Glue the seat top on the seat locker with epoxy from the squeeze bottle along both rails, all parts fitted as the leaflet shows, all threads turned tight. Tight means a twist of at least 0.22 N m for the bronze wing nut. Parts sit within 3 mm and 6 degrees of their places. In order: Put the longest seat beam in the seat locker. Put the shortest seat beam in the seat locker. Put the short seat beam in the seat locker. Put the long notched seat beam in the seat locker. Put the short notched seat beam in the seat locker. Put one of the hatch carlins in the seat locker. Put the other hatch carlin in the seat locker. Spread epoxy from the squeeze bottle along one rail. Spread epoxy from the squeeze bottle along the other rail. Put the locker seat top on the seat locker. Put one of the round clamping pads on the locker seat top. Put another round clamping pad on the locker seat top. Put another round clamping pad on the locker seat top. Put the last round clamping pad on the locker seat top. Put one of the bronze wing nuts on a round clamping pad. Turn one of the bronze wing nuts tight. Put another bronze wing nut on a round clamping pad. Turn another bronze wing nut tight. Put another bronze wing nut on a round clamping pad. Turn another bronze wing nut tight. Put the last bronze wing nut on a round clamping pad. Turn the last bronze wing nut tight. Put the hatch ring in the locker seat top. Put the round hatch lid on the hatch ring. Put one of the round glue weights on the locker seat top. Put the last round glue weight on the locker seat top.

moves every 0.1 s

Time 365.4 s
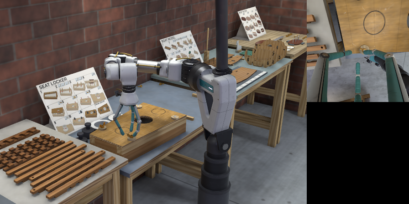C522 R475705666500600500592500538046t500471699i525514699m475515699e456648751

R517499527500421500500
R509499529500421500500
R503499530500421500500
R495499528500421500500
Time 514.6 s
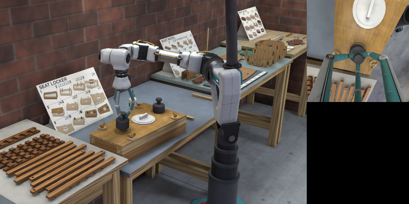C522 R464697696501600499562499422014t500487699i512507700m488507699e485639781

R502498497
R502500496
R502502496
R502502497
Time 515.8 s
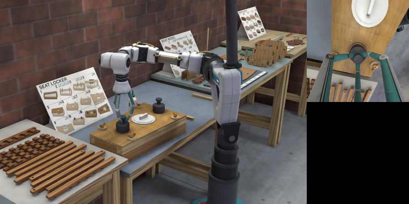C522 R464702695501600499562499422014t500486699i512507699m488507699e484641781

R502495499
hold
hold
hold
hold
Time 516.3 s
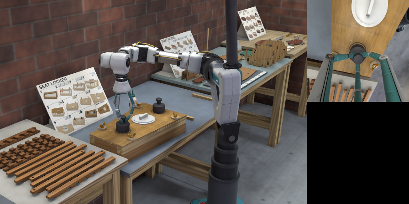C522 R465702695501600499562499422014t500487699i512507699m488507699e484641781

hold
R502499499t500510497i483491493m517492493
Rt500502499i497498499m503499499
Rt500499500i501500500m499500500
Rt500499500i501501500m499501500
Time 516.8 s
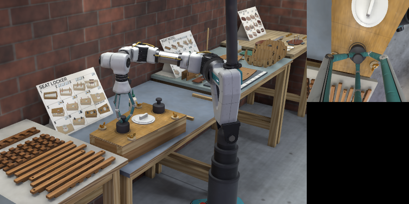C522 R465702695501600499562499422018t500484699i513507700m486507699e484641781

Rt500499500i501501500m499501500
Rt500499500i502502500m498502500
Rt500494500i507504500m494504500
Rt500487500i510506500m490506500
Rt500489500
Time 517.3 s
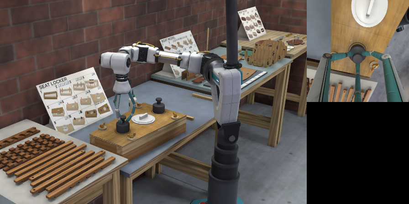C522 R465702695501600499562499422034t500475700i520512700m480511699e484641781

Rt500496500
hold
hold
hold
hold
R501498499
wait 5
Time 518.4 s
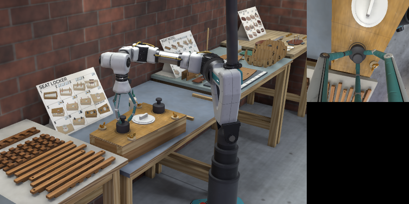C522 R465702695501600500562499422044t500471700i524514700m476514700e484641781

R501491499t500499500i502501500m498501500
R501483499t500498500i503501500
R501471499t500496500i504502500m496502500
R502463499t500498500i502501500m498501500
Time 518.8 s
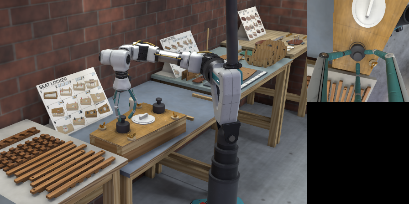C522 R465697695501600499562499422051t500468700i528516700m473516700e484639780

R502459499t500496500i503502500m496502500
R502460499t500498500m498501500
R501465499t500496500i503502500m497502500e504477499
R501471499e505474499
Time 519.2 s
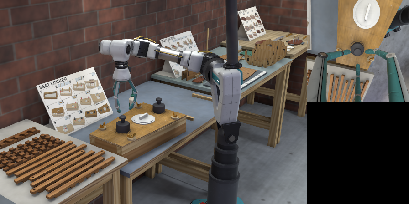C522 R465685695501600499562499422058t500464700i530518700m470517700e485633779

R501480499e505480502
Re503488501
R501495499
hold
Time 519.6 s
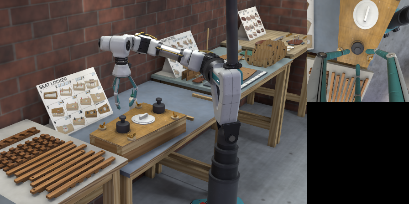C522 R465682695501600500562499422059t500464700i531518700m469518700e486628779

hold
hold
R503500514500502500500
R504501531500503500500i501501500m499501500
R505503555500506500500
